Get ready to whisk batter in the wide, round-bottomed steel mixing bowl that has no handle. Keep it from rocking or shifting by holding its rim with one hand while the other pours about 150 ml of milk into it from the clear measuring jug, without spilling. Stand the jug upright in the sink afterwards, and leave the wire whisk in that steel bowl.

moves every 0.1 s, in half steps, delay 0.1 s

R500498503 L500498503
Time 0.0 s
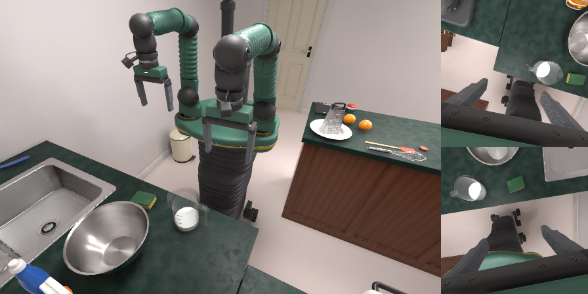C537 R439588430500600500407500537110e464527504 L506593362500600500407500537110e538533433

B501496498
B504487491
B508475483
B511463476
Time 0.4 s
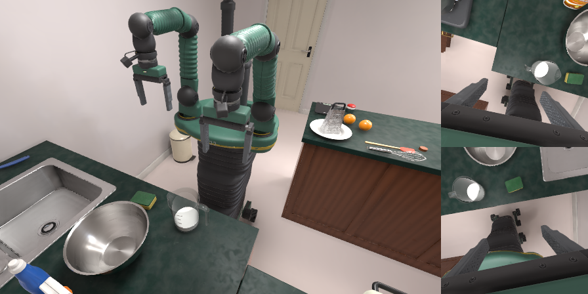C537 R436588431499600500408499539110e462527504 L502593362499600500408499539110e535533433

B514453470
B516446465
B517442462
L498494506 B517441461
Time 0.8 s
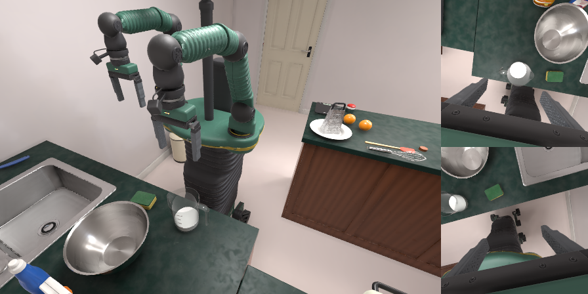C537 R406589441500600500412500548110e443527511 L464593366500600500412500548110e508533433

B516444462
B515449465
B513456470
B510465476
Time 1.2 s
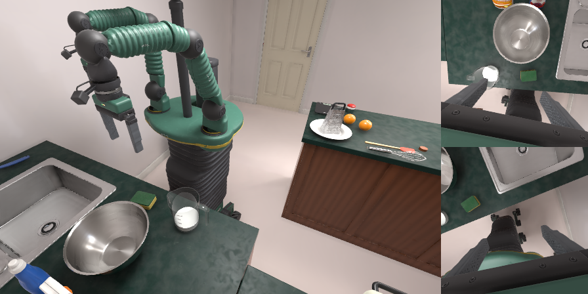C537 R374589457500600500418500557110e419527522 L424593376501600500418501557110e476533437

B507476484
R517494495 B504488492
hold
hold
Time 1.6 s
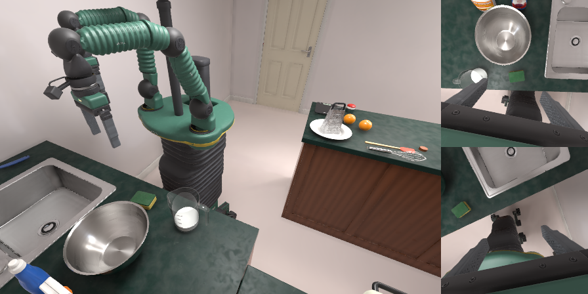C537 R363589464501600500420501561110e409527527 L409593381501600500420501561110e462533440

hold
hold
hold
hold
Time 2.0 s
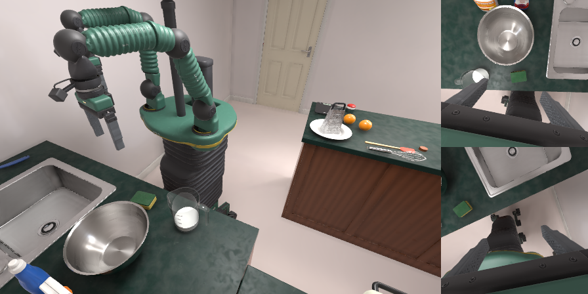C537 R366588462500600501420499560110e410527527 L413593379500600500420500560110e462533440

hold
hold
hold
hold
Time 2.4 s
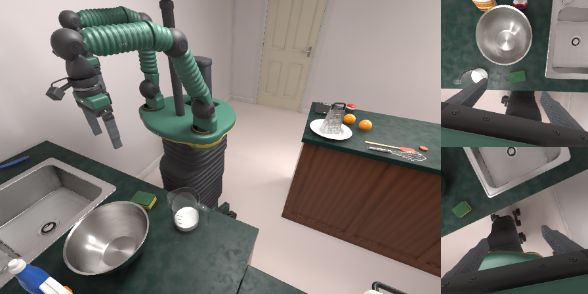C537 R365588463500600500420500560110e409527527 L411593380500600500420500560110e461533440

R507512478496500502460 L524512496499508504460
R512528456493500502460 L543526490497518508460
R516536441490502503460 L558534487497524510460
R517540432488502503460 L565538485497526510468
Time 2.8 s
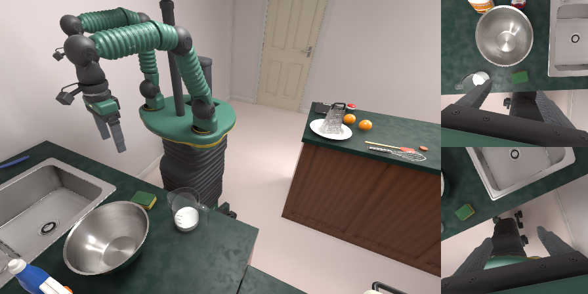C537 R366593457499600497420501561086e408527526 L417597379496600499426498567085e465532442

R520546422485500503471 L572544483496528512500
R521550415483500505500 L578550482496532515500
R521554412483502505500 L580550482496534515500
R519554411483502505500 L583550481495534513500
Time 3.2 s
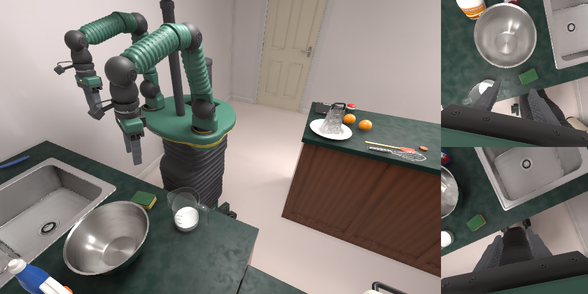C537 R370603440496599488421505561050e404527521 L433608375486599499443493582060e472529446

R519554411483502505500 L582550483495534513500
R519552411482500504500 L580552482496532515500
R521552412482500504500 L580552482496532515500
R519552411482502504500 L581550484495534513500
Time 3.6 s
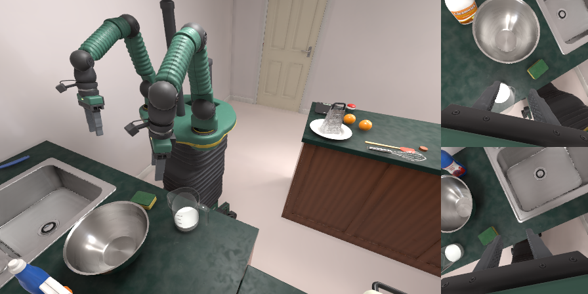C537 R374616420493597477421509561050e397528511 L450619370475597500465491593060e476529445

R519552411482502504500 L581550484495534513500
R521552412483502505500 L581550484495534513500
R521552412483502505500 L581550484495534513500
R519552411481500505500 L581550484495534513500
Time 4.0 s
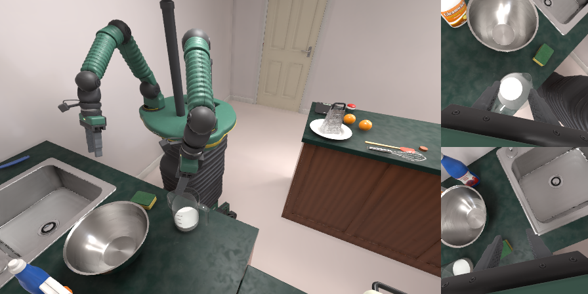C537 R378628401490594467422513561050e391532498 L467631366465594505491491599060e480533435

R518552412481500505500 L581550484495534513500
R518552415483502505500 L580548486495534513500
R517548420485502503500 L575546488495532513500
R514542427485500503500 L567542489496528512500
